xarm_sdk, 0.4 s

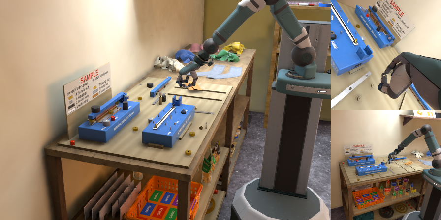R 266 -528 126, 0 0 -100, 34 -94 0, 4, tips 18 33 106, 18 60 108, 7 44 68. Base. Camera 1945 -44 701, -88 -31 -37, -34 94 1
arm.set_servo_cartesian([266.4, -527.8, 125.7, -179.9, 0.1, 20.0])
arm.set_gripper_position(38)
arm.move_thumb(18.0, 32.5, 106.4)
arm.move_index(18.1, 59.7, 107.9)
arm.move_middle(6.5, 44.0, 67.6)
base.move(0.0, 0.0, 0.0)

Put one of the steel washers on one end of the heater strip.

arm.set_servo_cartesian([366.2, -537.5, 123.8, -179.9, 0.0, 28.4])
arm.set_gripper_position(0)
arm.move_thumb(17.0, 35.0, 105.4)
arm.move_index(19.1, 54.7, 105.9)
arm.move_middle(6.5, 44.0, 66.0)
base.move(-0.2, 0.0, 0.0)
